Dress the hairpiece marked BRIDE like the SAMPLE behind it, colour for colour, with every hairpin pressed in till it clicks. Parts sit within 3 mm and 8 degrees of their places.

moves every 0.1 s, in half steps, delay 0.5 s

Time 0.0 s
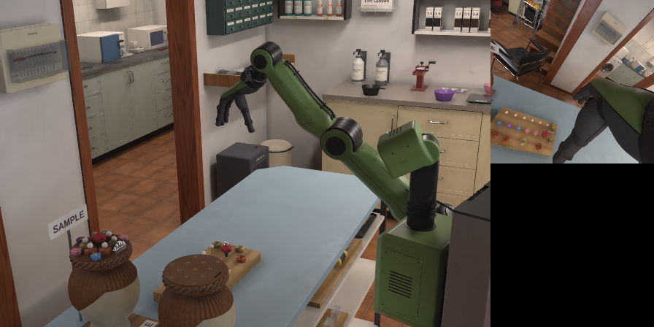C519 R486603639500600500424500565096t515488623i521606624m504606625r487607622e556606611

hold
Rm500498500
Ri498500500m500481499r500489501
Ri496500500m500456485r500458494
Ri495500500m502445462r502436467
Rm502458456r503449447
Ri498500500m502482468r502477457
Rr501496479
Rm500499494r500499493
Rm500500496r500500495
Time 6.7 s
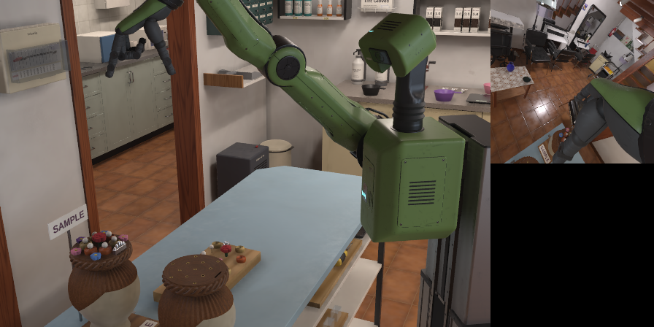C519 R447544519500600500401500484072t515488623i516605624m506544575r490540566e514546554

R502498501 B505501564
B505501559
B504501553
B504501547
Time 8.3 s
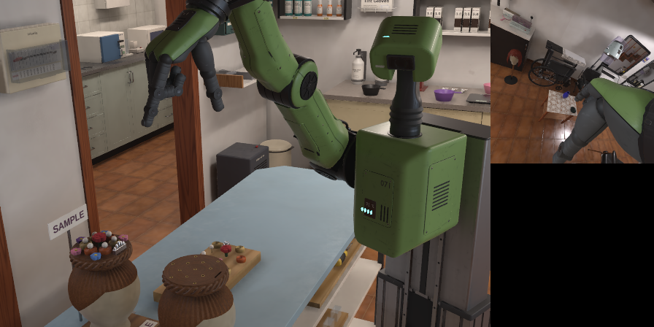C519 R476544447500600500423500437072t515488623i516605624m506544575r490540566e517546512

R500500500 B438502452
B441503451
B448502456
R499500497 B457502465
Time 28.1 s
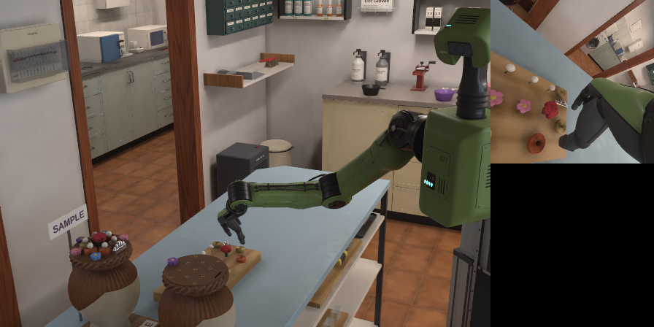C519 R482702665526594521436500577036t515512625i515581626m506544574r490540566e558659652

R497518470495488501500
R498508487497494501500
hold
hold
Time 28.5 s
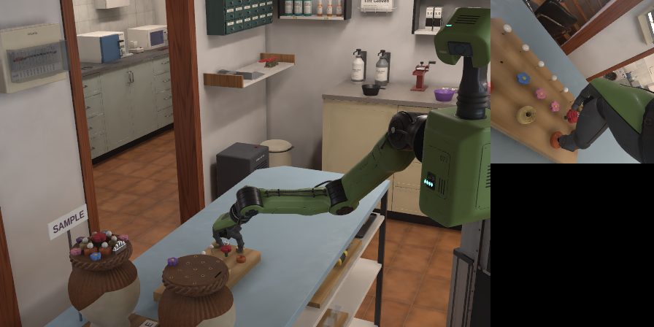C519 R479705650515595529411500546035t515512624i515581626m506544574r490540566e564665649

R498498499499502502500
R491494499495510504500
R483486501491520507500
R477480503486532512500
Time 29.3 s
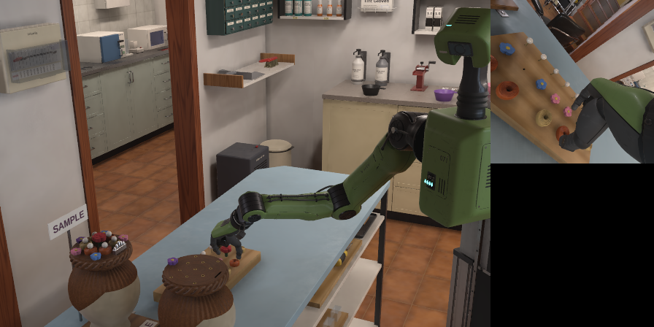C519 R476705646512596524412499547035t515512624i515581626m506544574r490540566e563666647

R527500505488548512500
R529518506493532508500
R523528504495516504500
R513522501
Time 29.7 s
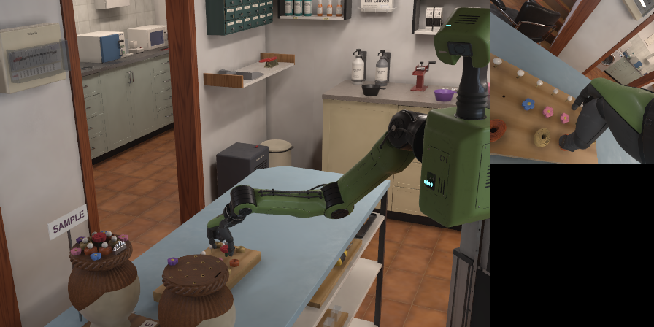C519 R473701646506600507434498575035t515512624i515581626m506544574r490540566e558664645

hold
hold
hold
R502484501500506500500
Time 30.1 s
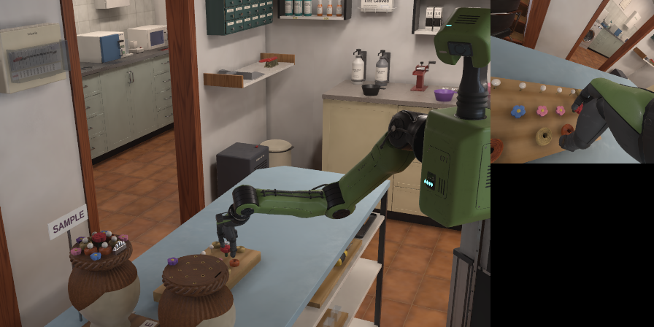C519 R478704646500600500455500589035t515512624i515581626m506544574r490540566e561665646

R501466503501514498500
R499446502501518498500
R498440499500518500500
R498446499500512500500
R501460498500506500500
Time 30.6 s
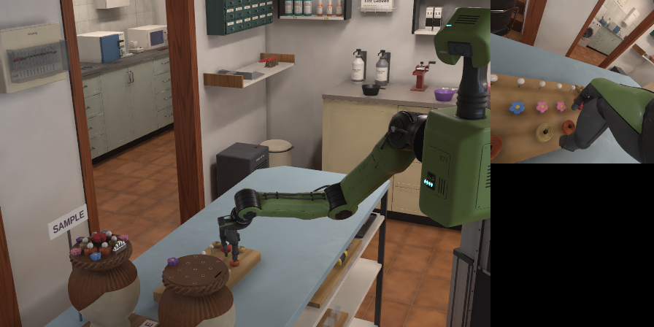C519 R479705646500600500456500590035t515512624i515581626m506544574r490540566e561665646

R501478498
R500494500500502500500
hold
R500500500
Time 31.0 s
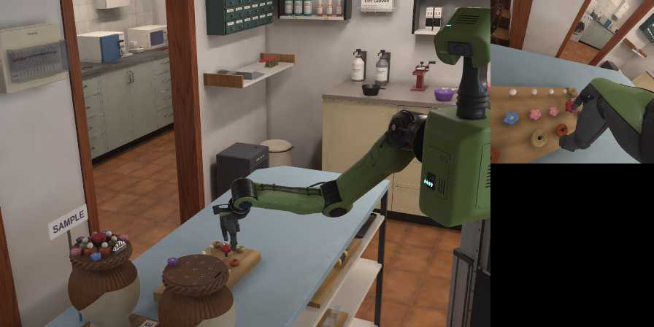C519 R479694646500600500467500595035t515512624i515581626m506544574r490540566e556662646

R498498499500498500500
R490496506501494494500
R481490512501490487500
R476476516502482478500
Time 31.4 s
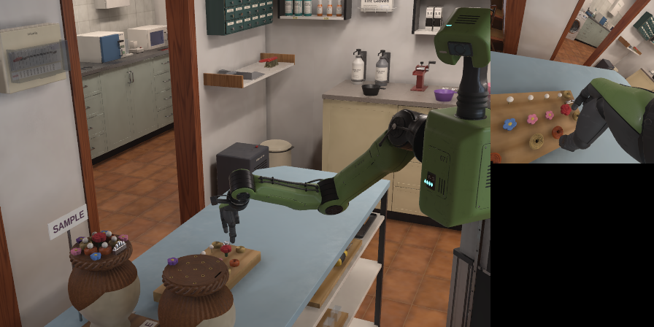C519 R479690646500600500470500595035t515512624i515581626m506544574r490540566e555661646

R478462513503474476500
R493448500506468482500
R512444488509466489500
R522454483508472498500
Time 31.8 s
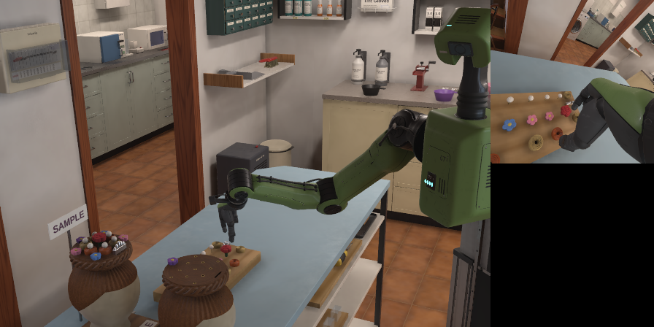C519 R477689648505600500466501594035t515512624i515581626m506544574r490540566e552660645

R522470483508482502500
R513486489
hold
hold
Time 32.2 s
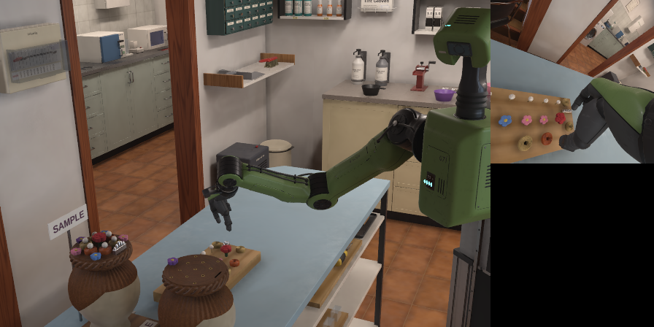C519 R476679648518598507446504584035t515512624i515581626m506544574r490540566e548655644

hold
hold
R498514511500504500500
R499532525501510498500
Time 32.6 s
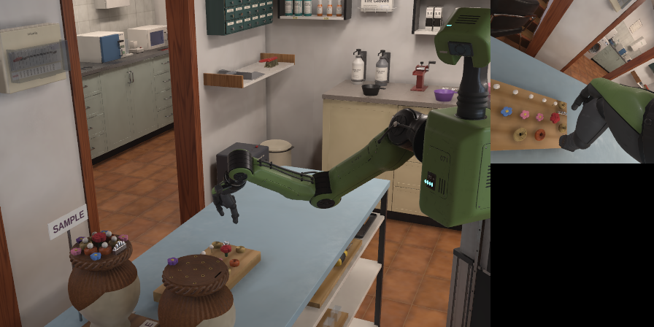C519 R479675646516598512440500580035t515512624i515581626m506544574r490540566e550656646

R501552545501516494500
R505568559502520492500
R512578570504524493500
R520578575504526493500
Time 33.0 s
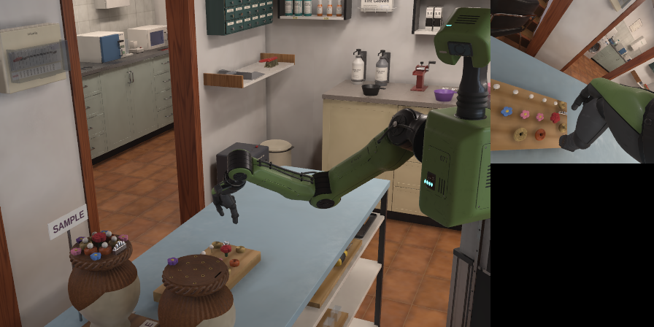C519 R479676647516598512441500581035t515512624i515581626m506544574r490540566e550656646

R525574571506524494500
R527566560506518494500
R521552538505506496500
R513540517503496499500
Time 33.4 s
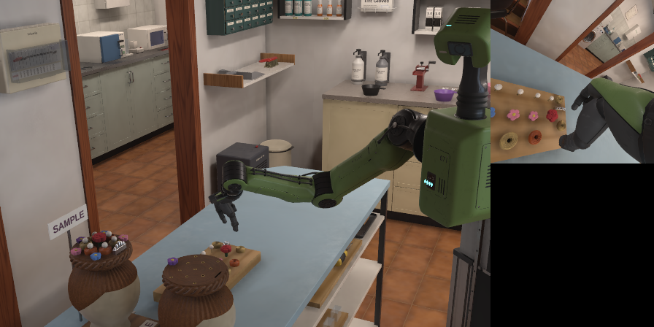C519 R480690659523597511453501588035t515512624i515581626m506544574r490540566e552657648

R507522504500494500500
hold
R498498499500498500500
hold
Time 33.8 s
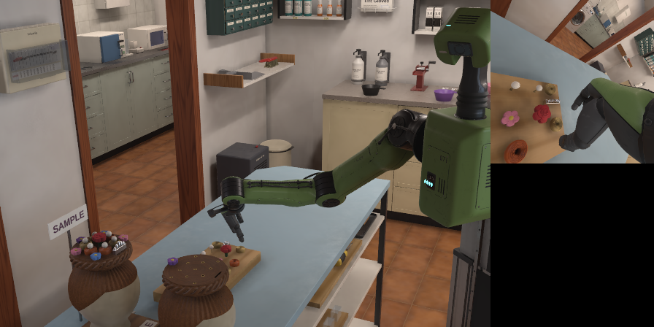C519 R485704671529595510465500594035t515512624i515581626m506544574r490540566e555657650

R500500500t500503500i500496499
R502512501500494500500t500504500i500495499
R502524501500488500500t500504500i500495500
R502530501500484500500t500504500i500495500
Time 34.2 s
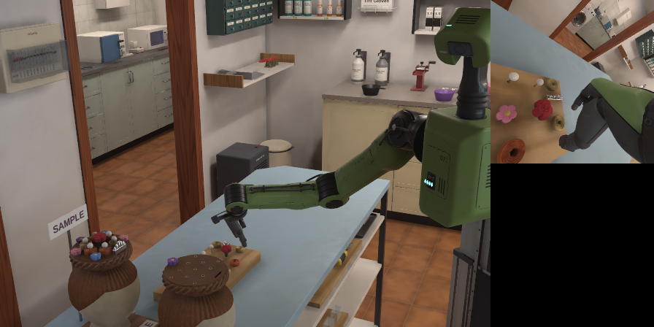C519 R486707672529595512462500593035t515512624i515581626m506544574r490540566e556658651

R500532500500482500500t500504500i500496500
R501524498500486500500t500504500i500495500
R501516498500490500500t500504500i500495500
Rt500504500
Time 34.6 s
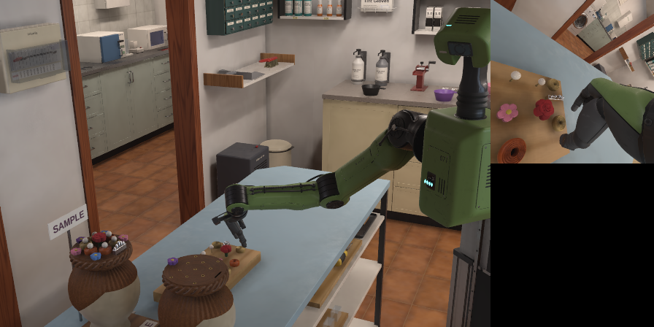C519 R486709672528595513458500591030t515515624i515577625m506544574r490540566e557659651

Rt500504500i500495500
R500500500t500504500i500495500
Rt500504500i500495500
Rt500504500i500495500
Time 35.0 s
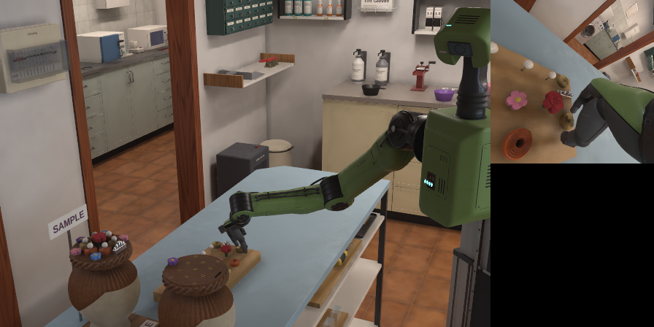C519 R486715672527595516449500586023t515520624i515571625m506544574r490540566e560661651

Rt500501500i500499500
Rt501505499i501495499m500500499
Rt501509498i501491497m500500497r500500497
R500498500500502500500t501511497i501489496
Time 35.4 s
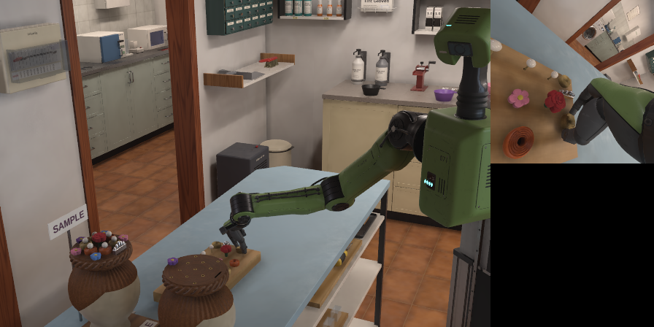C519 R486715672527595516448500585015t515524624i515566626m506544574r490540566e560661651

R498484499500510500500m500500497r500500497
R496464495500518500500t501512497i502489497m500500497r500500497
R482438480497516501500m500500497
R468418460495508501500i501490498m500500497r500500497
R455408438490494501500
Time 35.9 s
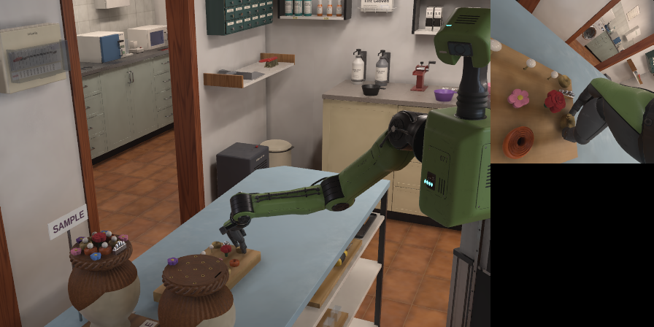C519 R486715672527595516449500586013t515525624i515564625m506544572r490540563e560661651

R449408425488478500500m500500497r500501497
R448412415488466500500
R449414409487458502500
R452416404489454503500m500500497r500501498
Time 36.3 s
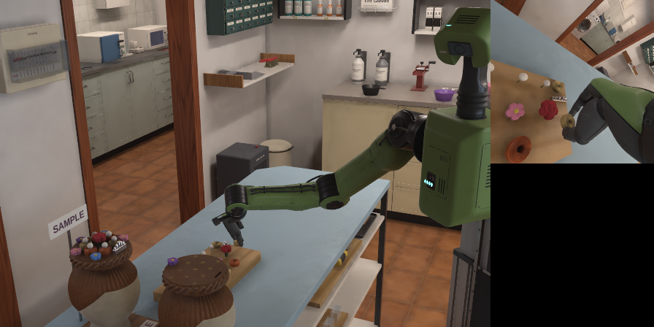C519 R482703668527596511457502590012t515526624i516563625m506544568r490540560e554658649

R454418401492448502500
R459418397495444504500
R463420394497442505500
R469424388499440506500
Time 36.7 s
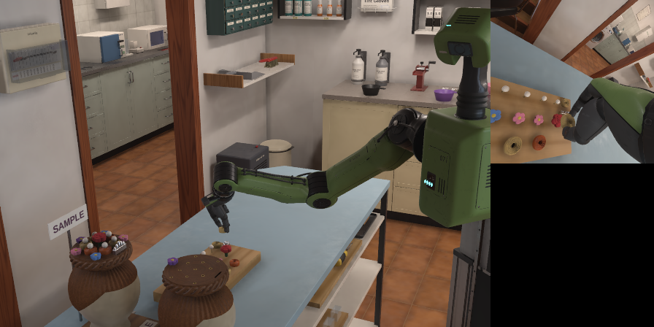C519 R471684650524597508438509578012t515527624i515563625m507544565r490541557e545654642

R473426386500438507500
R479432383505436508500
R484438379507436509500
R490446373507436509500
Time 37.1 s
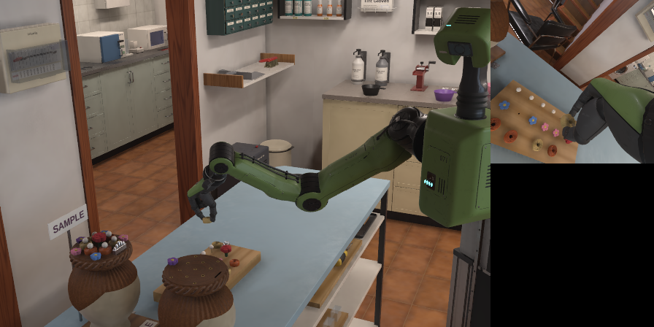C519 R462666629517598513412509547012t515527624i515563625m507544563r490542556e537652630

R496454370508438510500
R504466365508438510500
R509482363508440507500
R513504366507446504500
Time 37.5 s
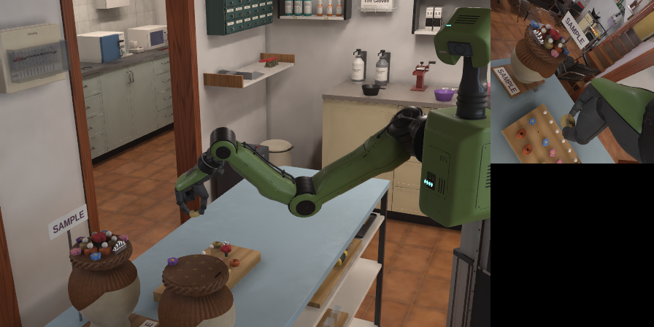C519 R457653608506598520400504508012t515527624i515563625m507544563r490542556e533650619

R518526376506452501500
R517544405503466499500
R514554441500480500500
R507550472
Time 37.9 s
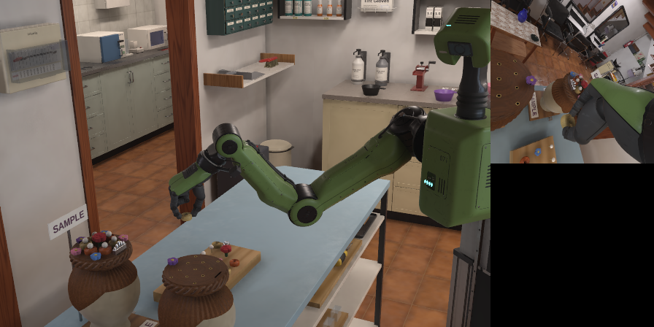C519 R456644577487596525409499458012t515527624i515563625m507544563r490542556e531648597

R503540490
R501532498500500500500
R501528498t500510498m500501500r500501500
R501516498
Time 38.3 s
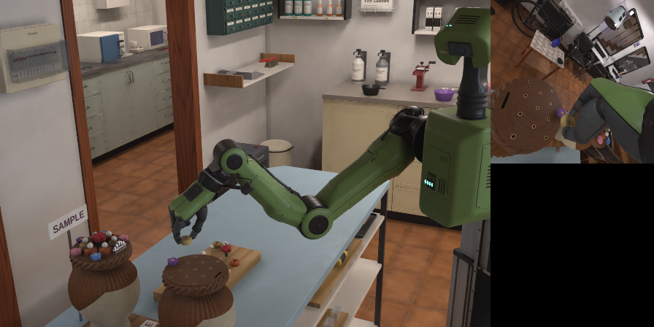C519 R459652557480595524424500436012t515527624i515563625m507544563r490542556e536651585

hold
hold
R500500500
Rt501508499i502492498
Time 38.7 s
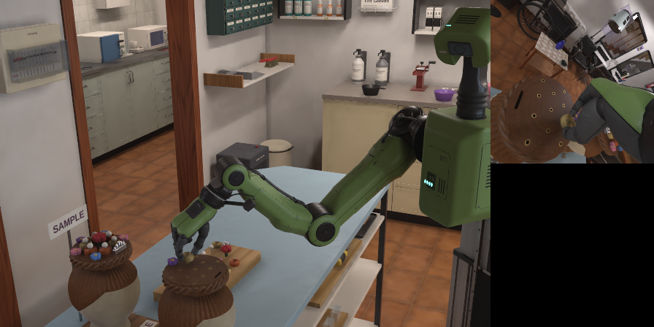C519 R459660556480595523424500435012t515527624i515563625m507544563r490542556e539655585

R500502500t500503499i500497499
Rt500499500i500501500
Rt500498500i499502500
Rt500497500i500503500
Rt500496500i500504500
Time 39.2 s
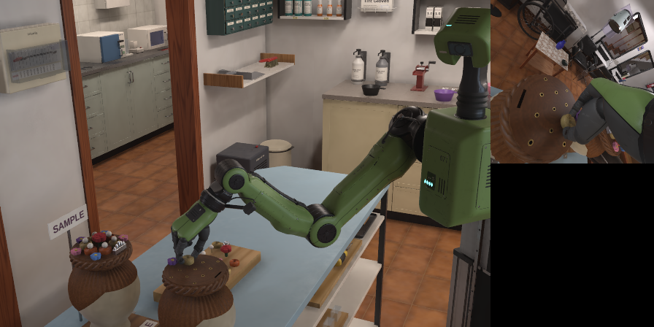C519 R459660556480595523424500435012t514527624i515563625m507545563r490543556e540655585

R500496500t500490500i500512500m500498503r500498504
R500478500t501493500m500498507r500499505
R499460506498504499500t501496500m500499509r500499505
R495452536495520497500i500502500r500499506
R489458573491536495500m500501504
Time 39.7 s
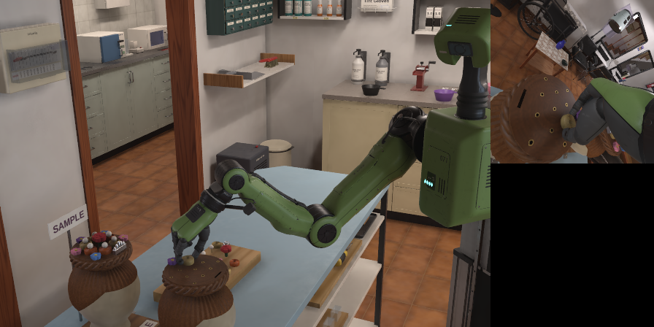C519 R459661556480595523424500435017t514524624i515566625m507545563r490543556e540656585

R486480598488550493500m500500502r500499504
R485508607485558491500
R487534608485562491500m500500501
R488548607485562494500
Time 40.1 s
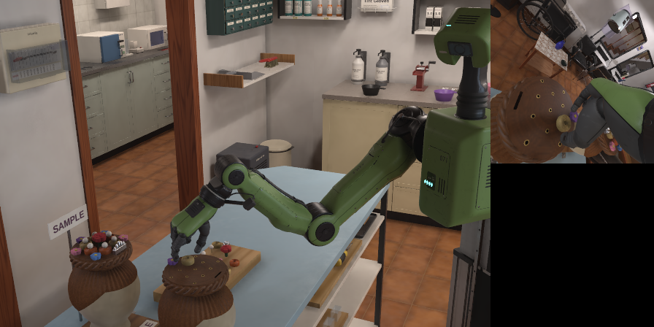C519 R459655557481595523423499437029t515516624i515577625m507543571r490542561e537652586

R489562608487562495500
R493572610488562497500
R497580607489560498500
R503586604491556499500
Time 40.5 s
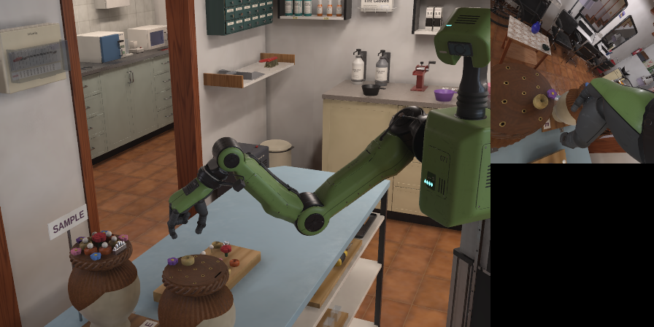C519 R457652575492598519406500465029t515516624i515577625m507543573r490540566e534651596

R507588602493552503500
R512588600495548504500
R518588599497544505500
R522588597497542505500
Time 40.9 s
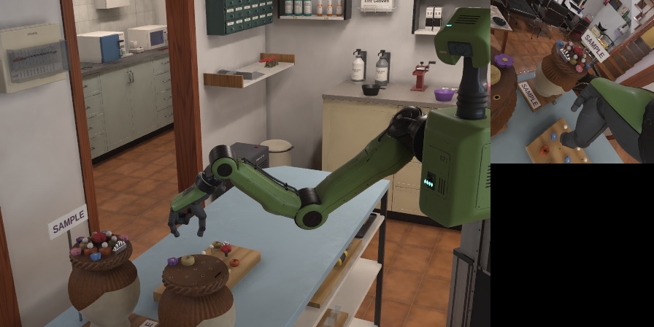C519 R455667600504600508401503516029t515516624i515577625m507544574r490540566e537656616

R526584593499538506500
R527576584500532504500
R524558565501524503500
R518538544501514503500
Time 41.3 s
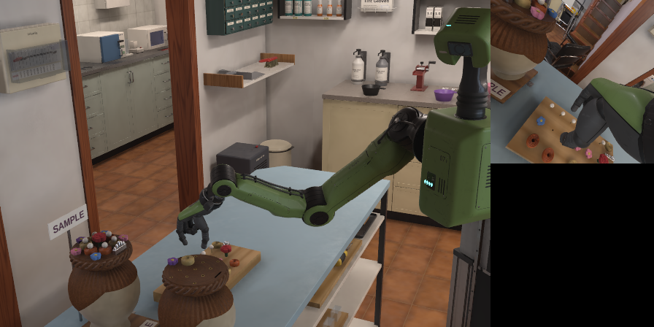C519 R457686621504600501414503551029t515516624i515577625m507544574r490540566e545661629

R511518521501506503500
hold
hold
R500498500
